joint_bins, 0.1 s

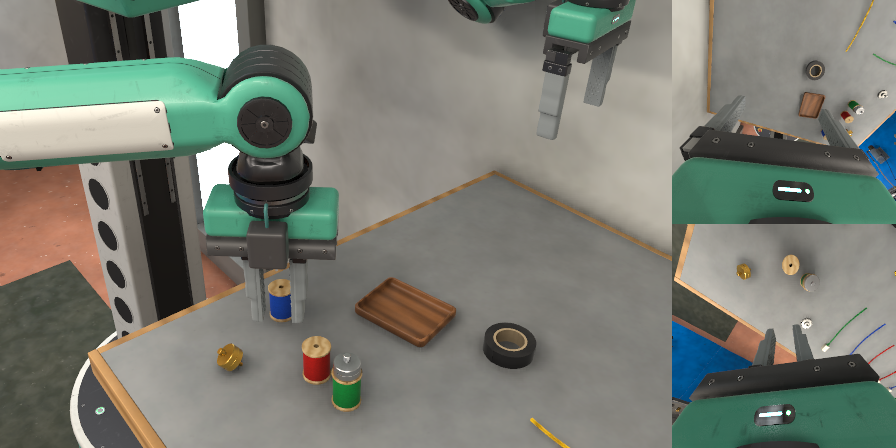R joints 56 49 -62 99 -111 93 -84, 587 -294 173, 0 0 -100, 79 61 0, 26. L joints 63 9 -45 74 49 -116 44, 689 78 281, 0 0 -100, 0 -100 0, 110. Torso joints 773. Camera 951 -631 588, -55 63 -55, 76 66 0

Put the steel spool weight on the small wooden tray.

126 121 127 123 123 127 145 60 128 128 128 128 128 128 128 255 128
